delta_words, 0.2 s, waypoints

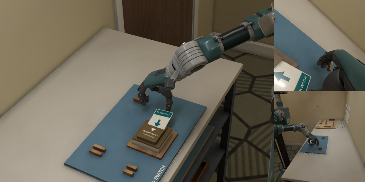R 12 873 988, 0 100 0, -88 0 47, 63, tips 15 8 125, 23 86 126, 6 86 125, -10 40 66, -22 39 60. Camera 920, -4 64 77, 100 6 0

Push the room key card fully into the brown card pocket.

R left 1 down 1 near 2 open 1t500500500i500500500m500500500r500500500l500500500
